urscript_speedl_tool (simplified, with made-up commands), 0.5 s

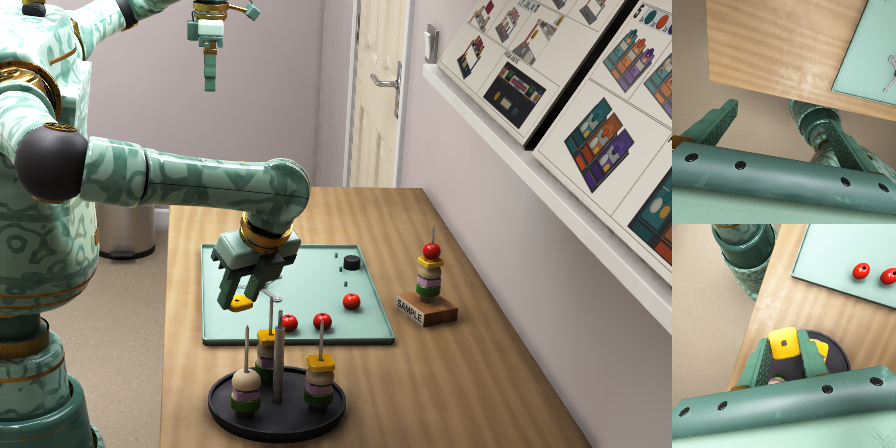R -105 621 1408, -27 89 36, 78 -2 62, 35. L -227 469 2125, 0 100 0, 12 0 -99, 110. Base. Camera 771, 2 34 94, 100 -5 0

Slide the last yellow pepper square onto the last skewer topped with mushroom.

right: speedl(in_tool([-0.110, -0.077, -0.125, -0.33, 0.00, 0.66]), a=5)
right: rq_move(197)
left: speedl(in_tool([0.000, 0.000, 0.000, 0.00, 0.00, 0.00]), a=5)
left: rq_move(0)
set_base([0.000, 0.000, 0.000])
